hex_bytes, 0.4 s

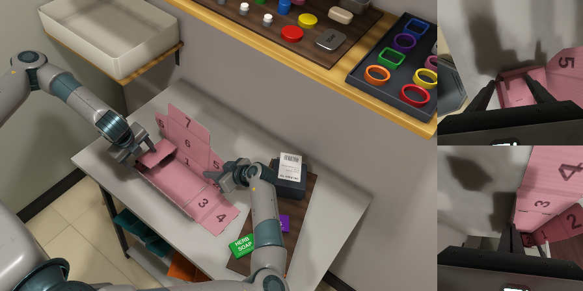R 23 1082 727, -58 66 47, -65 -4 -76, 3. L -203 1057 761, 20 95 25, 64 -32 70, 87. Base. Camera 1142, 4 78 62, 100 -6 0

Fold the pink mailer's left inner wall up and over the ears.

81481580C8297F87DCFFF7F485C7FE8137BA83D666800800800
